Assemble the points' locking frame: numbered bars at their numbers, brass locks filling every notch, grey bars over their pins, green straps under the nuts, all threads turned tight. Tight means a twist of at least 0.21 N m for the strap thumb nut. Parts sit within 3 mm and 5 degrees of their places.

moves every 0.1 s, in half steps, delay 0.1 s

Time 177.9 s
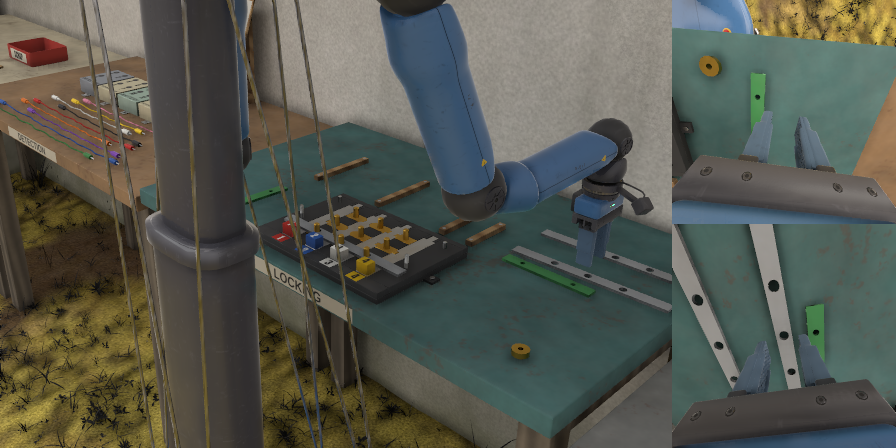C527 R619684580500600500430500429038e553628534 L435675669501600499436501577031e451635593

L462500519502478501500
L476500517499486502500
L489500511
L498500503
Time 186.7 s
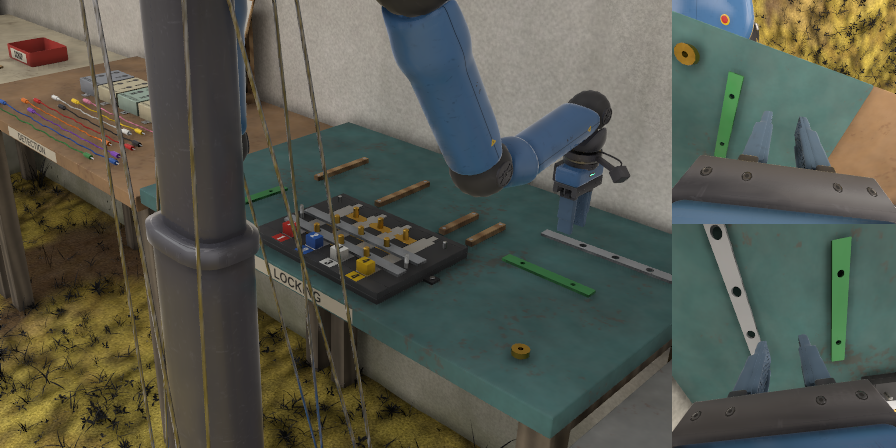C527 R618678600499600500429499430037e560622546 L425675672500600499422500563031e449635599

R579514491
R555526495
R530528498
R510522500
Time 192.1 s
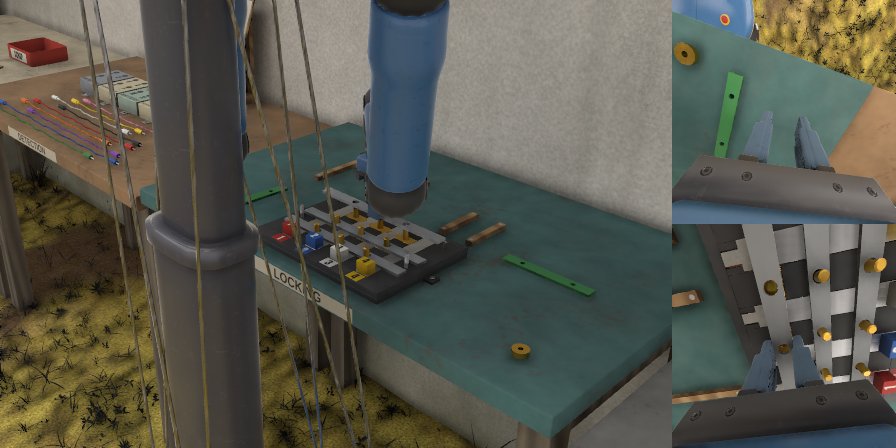C527 R524682621500600500427500431024e524631542 L425675672500600499422500563031e449635599

R500512500
R500516500
R500520500
R498516499
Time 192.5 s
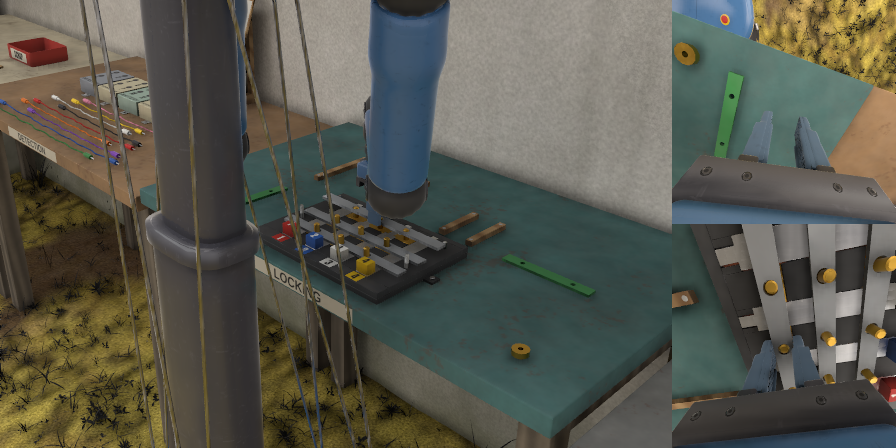C527 R524685622500600500427500431024e525631542 L425675672500600499422500563031e449635599

R498512499500500500510
R500508500500500500507
hold
R500500500
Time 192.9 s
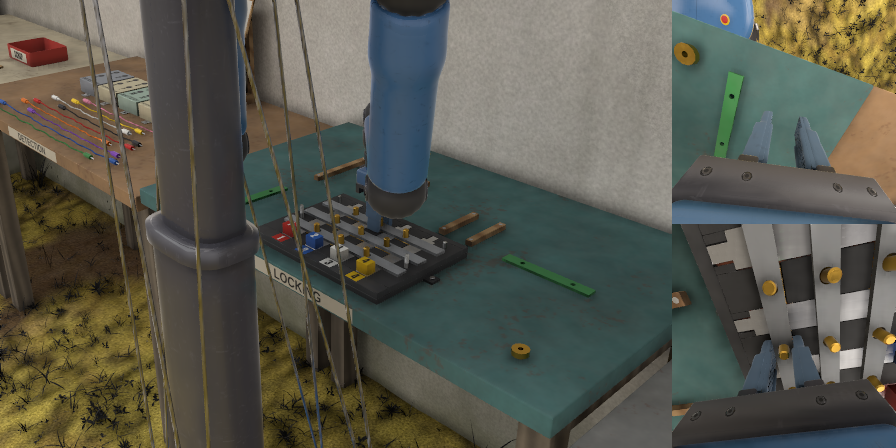C527 R524688622500600500427500431030e524631541 L425675672500600499422500563031e449635599

hold
hold
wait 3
R501486498
R502472497500500500507
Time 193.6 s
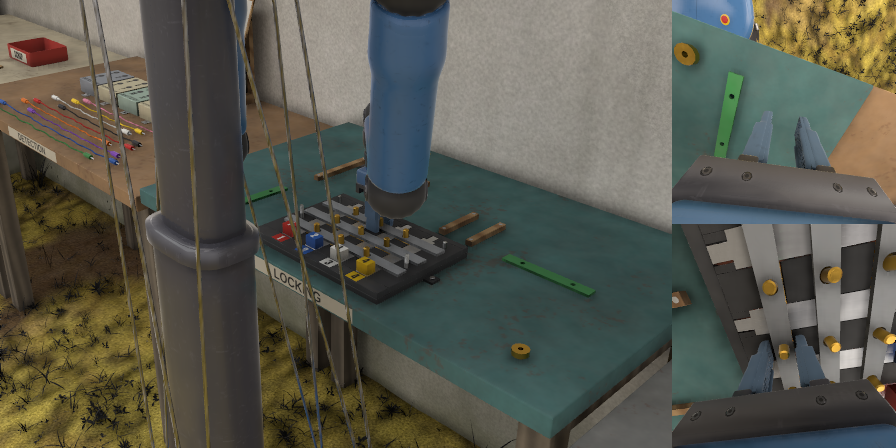C527 R524688622500600500427500431031e524631541 L425675672500600499422500563031e449635599

R512458494
R524452489
R546466477
R568486465
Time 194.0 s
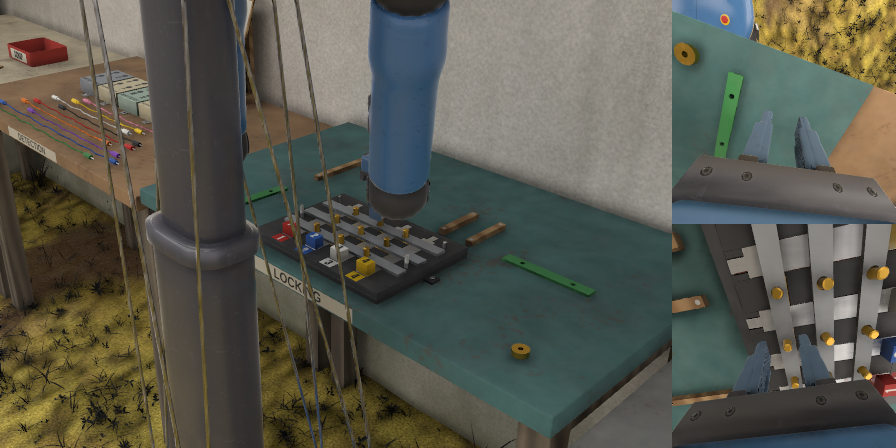C527 R527680620500600501427500431038e525631540 L425675672500600499422500563031e449635599

R590496451
R604498445
R608500443
R608500443
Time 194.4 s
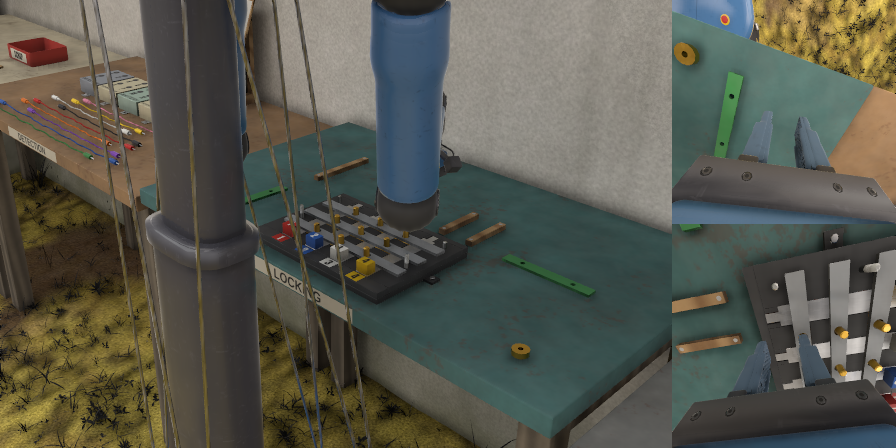C527 R546678610499600500427500431038e529633533 L425675672500600499422500563031e449635599

R610500444
R611502442
R610502444
R609500443
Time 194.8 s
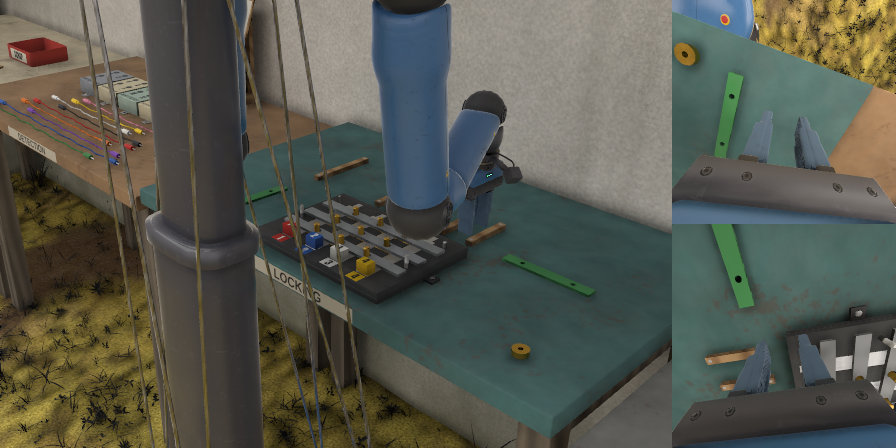C527 R570678598499600501427500431038e533634528 L425675672500600499422500563031e449635599

R603500446
R595504450
R575516462
R553528475
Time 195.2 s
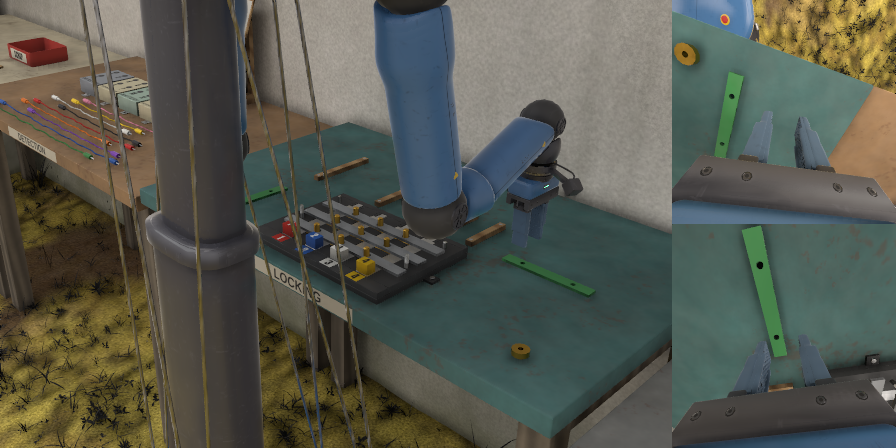C527 R593678586499600501427500431038e539633528 L425675672500600499422500563031e449635599

R528528487
R511522496
R503512500
hold
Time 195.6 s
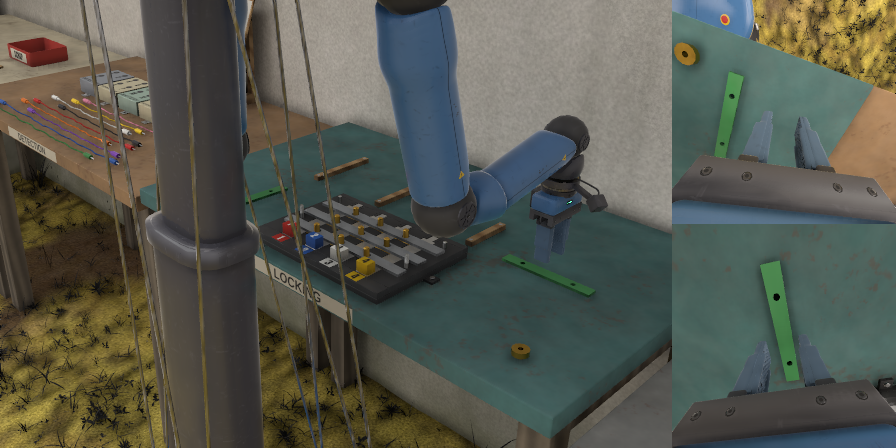C527 R600684582499600500427500431038e541632529 L425675672500600499422500563031e449635599

hold
R500512500500502500500
R501526498
R501532498
